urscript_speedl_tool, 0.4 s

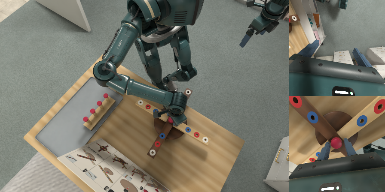R 119 877 266, 0 100 -1, -49 1 87, 45. L 459 653 562, 0 100 0, 83 0 56, 110. Base. Camera 965, -2 91 40, 100 2 0

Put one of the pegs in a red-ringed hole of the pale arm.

speedl(in_tool([0.003, 0.004, -0.045, 0.00, 0.00, -0.01]), a=5) # right
rq_move(152) # right
speedl(in_tool([0.000, 0.000, 0.000, 0.00, 0.00, 0.00]), a=5) # left
rq_move(0) # left
set_base([0.000, 0.000, 0.000])
